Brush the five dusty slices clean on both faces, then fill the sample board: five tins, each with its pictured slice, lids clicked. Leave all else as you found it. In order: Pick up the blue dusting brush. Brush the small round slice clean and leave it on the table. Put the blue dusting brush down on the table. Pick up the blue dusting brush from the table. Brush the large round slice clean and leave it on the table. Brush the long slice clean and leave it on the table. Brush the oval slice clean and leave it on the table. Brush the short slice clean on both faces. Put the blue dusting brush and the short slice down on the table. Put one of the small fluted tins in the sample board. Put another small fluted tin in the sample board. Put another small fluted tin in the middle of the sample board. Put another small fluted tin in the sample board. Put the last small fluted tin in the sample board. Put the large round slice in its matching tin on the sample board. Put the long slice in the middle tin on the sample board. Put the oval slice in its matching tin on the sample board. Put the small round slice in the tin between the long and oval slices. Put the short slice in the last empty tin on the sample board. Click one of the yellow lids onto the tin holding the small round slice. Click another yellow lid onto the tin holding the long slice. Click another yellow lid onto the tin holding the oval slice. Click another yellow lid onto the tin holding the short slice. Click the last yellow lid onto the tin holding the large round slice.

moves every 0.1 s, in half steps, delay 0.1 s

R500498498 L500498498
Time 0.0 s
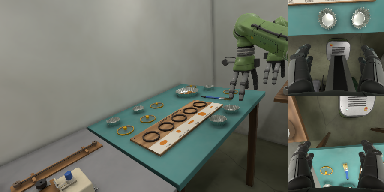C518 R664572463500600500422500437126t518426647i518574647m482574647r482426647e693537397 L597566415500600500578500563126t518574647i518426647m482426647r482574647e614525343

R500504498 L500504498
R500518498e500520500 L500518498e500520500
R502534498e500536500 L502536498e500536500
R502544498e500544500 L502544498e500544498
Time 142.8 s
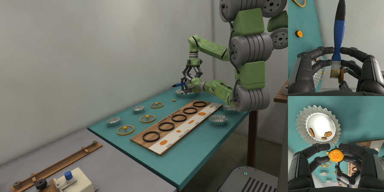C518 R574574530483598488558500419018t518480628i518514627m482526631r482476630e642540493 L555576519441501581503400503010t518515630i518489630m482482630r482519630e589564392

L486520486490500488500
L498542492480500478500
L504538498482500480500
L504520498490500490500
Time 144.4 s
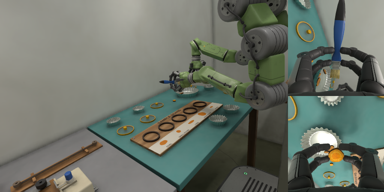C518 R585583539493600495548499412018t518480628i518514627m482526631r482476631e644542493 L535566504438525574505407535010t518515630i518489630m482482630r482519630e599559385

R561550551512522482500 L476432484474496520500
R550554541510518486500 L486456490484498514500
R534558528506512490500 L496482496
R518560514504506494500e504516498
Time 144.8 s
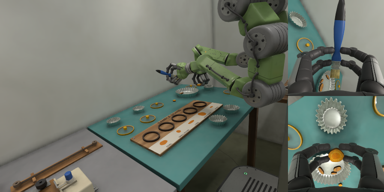C518 R597594549504600501535499406018t518480628i518514627m482526631r482476631e647545494 L531555502433528569515414549010t518515630i518489630m482482630r482519630e598559389

R506556502 Li499510494m499509495
R502544496
R500526498
R500512498
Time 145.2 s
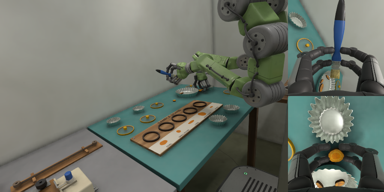C518 R598605550506600502534500406018t518480628i518514627m482526631r482476631e648549494 L531555502433528569515414549010t518515630i518489630m482482630r482519630e598558388

hold
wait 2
Rt500499500i500502500m500491496r500509496
Rt500495501i500508502m500497498r500502498
Rt500490503i500515504m500504500r500495500
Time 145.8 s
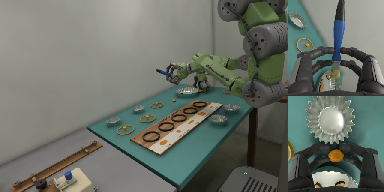C518 R598606550506600502534500406018t518480628i518514627m482526631r482476630e648550493 L531555502433528569515414549010t518515630i518489630m482482630r482519630e598558388

Rt500489502i500516503m500506500r500493500
Rt500492502i500511502m500507501r500492501
Rm500504500r500495500
R500482500t500499500r500498500
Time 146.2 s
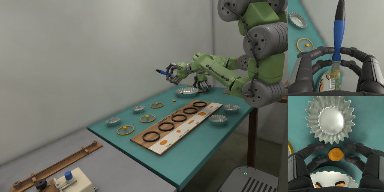C518 R598606550506600502534500406045t518469631i518530630m482530631r482470630e648550493 L531555502433528569515414549010t518515630i518489630m482482630r482519630e598558388

R500454500
R496434498500494500500
R490430494500486500500
R474446486500472498500
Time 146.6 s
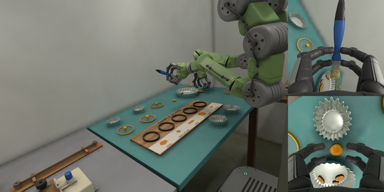C518 R597598550506600503535500406048t518468631i518531631m482532630r482468630e647547494 L531555502433528569515414549010t518515630i518489630m482482630r482519630e598558388

R454470479502452498500 Li499510494m499508496r499490496
R440492475502438496500
R436498473502434496500
R436500471502432498500
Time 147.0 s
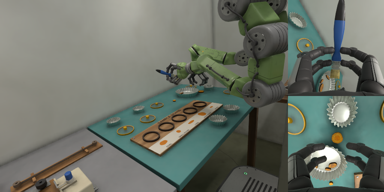C518 R589591546506600506562500422048t518468631i518531631m482532630r482468630e643543494 L531555502433528569515414549010t518515630i518489630m482482630r482519630e598558389

R438500471502432500500
R436506471502446500500
R434520471502468500500 L502498498
R446524477500486500500
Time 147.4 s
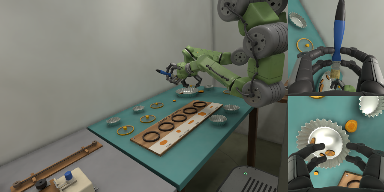C518 R575591541505599509590500457048t518468631i518531631m482532630r482468630e636541494 L531555502433528569515414549010t518515630i518489630m482482630r482519630e598558388

R468516486500494502500
R490506494
R500500498
hold
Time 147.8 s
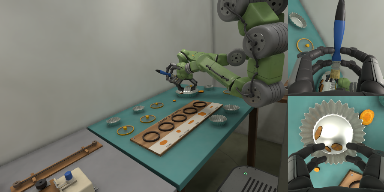C518 R567595538504599510593500464048t518468631i518531631m482532630r482468630e632541494 L531555502433528569515414549010t518515630i518489630m482482630r482519630e598558388

hold
hold
Rt500505500i500495500m500495500r500505500
hold
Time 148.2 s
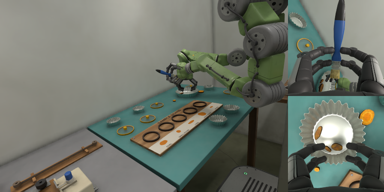C518 R567595538504599510593500464047t518468631i518531631m482532630r482468630e632541494 L531555502433528569515414549010t518515630i518489630m482482630r482519630e598558388

Ri500495500m500495500r500505500
R502498498t500505500i500495500m500495500r500505500
Ri500495500m500495500r500505500
Ri500495500m500495500r500505500
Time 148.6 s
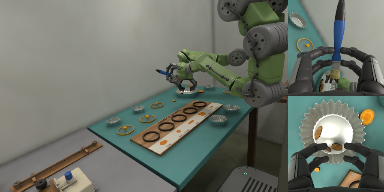C518 R567595538504599510593500464035t518474631i518525631m482526630r482474630e632541494 L531555502433528569515414549010t518515630i518489630m482482630r482519630e598558388

Rt500502500i500495500m500495500r500505500
Rt500502500i500495500m500495500r500505500
Rt500503500i500495500m500495500r500505500
Rt500504500i500495500m500495500r500505500
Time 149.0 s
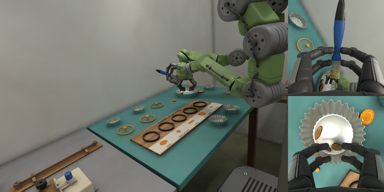C518 R567595538504599510593500464026t518477631i518519630m482520630r482480630e632541494 L531555502433528569515414549010t518515630i518489630m482482630r482519630e598558388

Rt500504500i500495500m500495500r500505500
Rt500504500i500495500m500495500r500505500
Rt500504500i500495500m500495500r500505500
Rt500504500i500495500m500495500r500505500
